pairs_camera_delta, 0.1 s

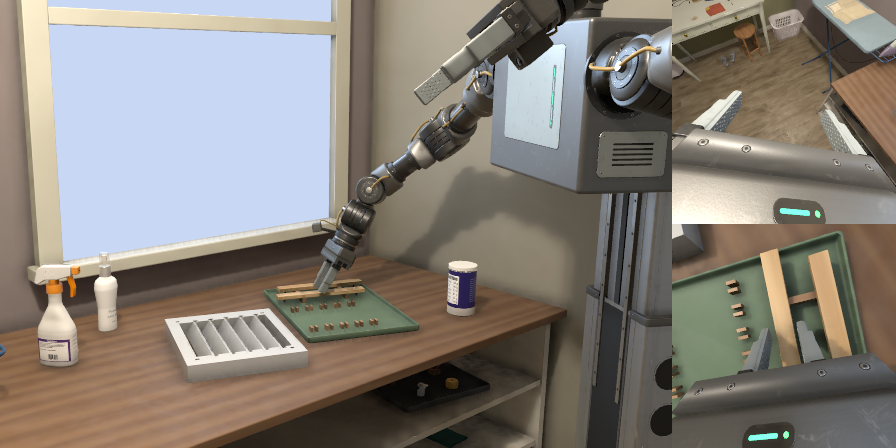R -40 164 2040, -48 88 2, -33 -20 92, 36. L 107 -147 794, -77 63 -10, -11 2 99, 110. Base. Camera 630, 1 -98 -21

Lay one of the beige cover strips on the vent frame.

R: position x=-3 y=+4 z=+0 rotation rx=+0.0 ry=+0.0 rz=+0.0 grip=+1 | L: position x=+0 y=+0 z=+0 | base forward=+0 left=+0 turn_left=+0.0
